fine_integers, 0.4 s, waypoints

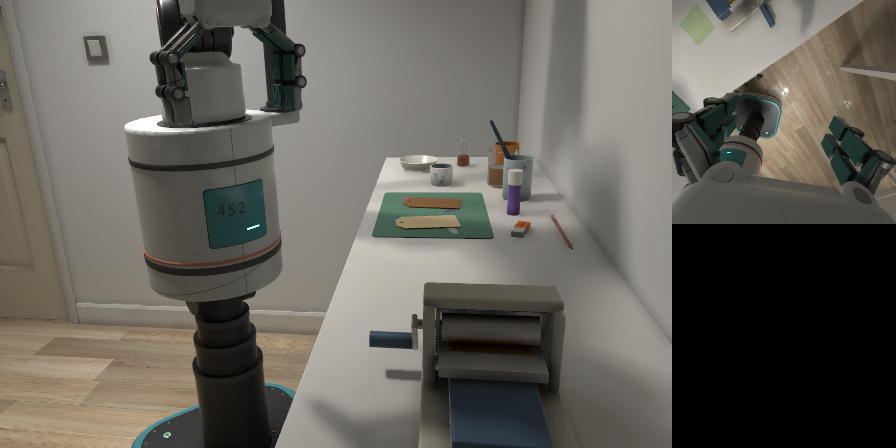R 523 -163 278, 0 0 -100, 0 -100 0, 120. Camera 1110 -440 361, -78 54 -32, 58 81 -4
52336,-16269,27775,31416,2,-26,11991

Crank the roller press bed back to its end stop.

52346,-16298,18410,31416,6,-15,11987
